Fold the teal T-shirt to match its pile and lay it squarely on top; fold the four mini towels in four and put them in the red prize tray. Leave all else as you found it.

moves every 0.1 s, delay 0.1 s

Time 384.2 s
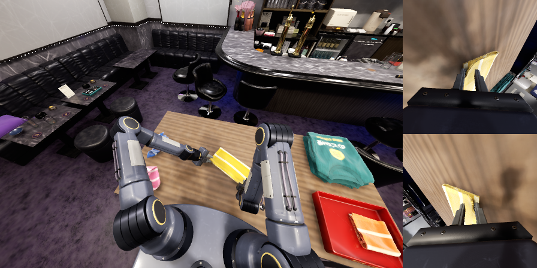C549 R561699322520574564450564442022e558585318 L515698362566572523550436558022e422601340

R497491495 L497491495
R499487497 L498487497
R500486498 L500485498
R500489499 L501489499
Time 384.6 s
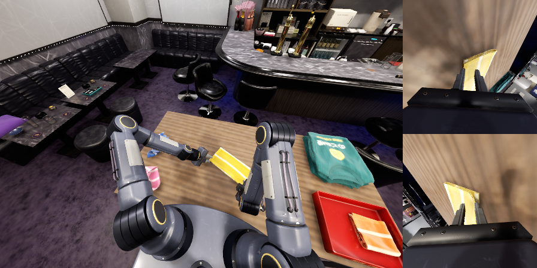C549 R560694321520574564450564442022e557580316 L514694361566572523550436558022e421596338

hold
L500499499
hold
hold
hold
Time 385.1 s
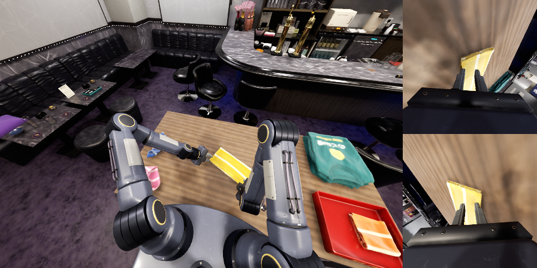C549 R560693321520574564450564442022e557579316 L514693361566572523550436558022e421595338

hold
R501500499
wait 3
R503496501498497499500 L500497499500501502500
R507492503495494498505 L499493498501501504503
R512485505492490497500e509462478 L499489498502502507500
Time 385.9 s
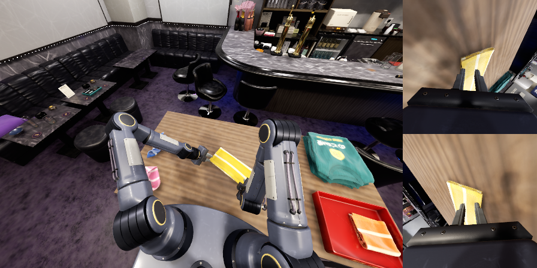C549 R561692321518576563453563438022e559575314 L514692361564573523552437558022e423592338

R515482506490487496508 L499487497502502509500
R517480507488486496500 L499485498502502509500
R517480507488485496500 L499485497502502510500
R516480506488485496500 L498486497502503510500
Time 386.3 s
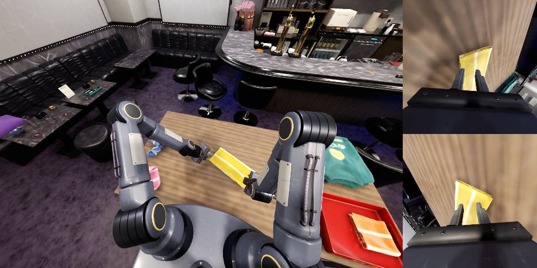C549 R567685324512583554468555423030e563561304 L513687360556579523560442555025e432580337

R516481506487485495505 L499486498502503510503
R514484505487486495500 L498488498502502509500
R512486506488486495503 L498489497503502509500
R511489505488485496500 L498491497503503510500
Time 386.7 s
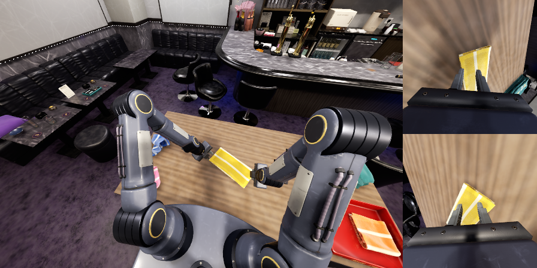C549 R573678327508591541489542410038e566548291 L512682360546586524569449551028e446566333

R510491505488485496500 L499493497502503510503
R509494505489485496500 L499496498502503509500
R506496506491484496503 L499498497502503507500
R504498507495483497500 L499499497502504505500
